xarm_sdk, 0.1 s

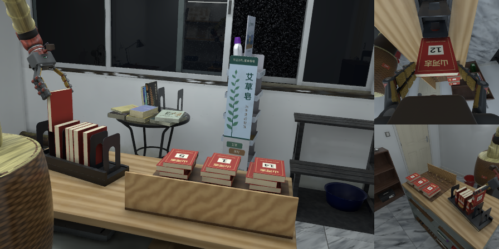R 666 129 303, -17 -55 -82, 96 -29 0, 112. Base. Camera -595 -602 588, 95 15 -27, 17 -98 5
arm.set_servo_cartesian([666.1, 128.6, 302.8, -179.8, 34.9, 73.1])
arm.set_gripper_position(724)
base.move(0.0, 0.0, 0.0)

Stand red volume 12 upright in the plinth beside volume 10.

arm.set_servo_cartesian([666.6, 131.8, 258.9, -179.9, 34.8, 73.2])
arm.set_gripper_position(661)
base.move(0.0, -0.2, 0.0)
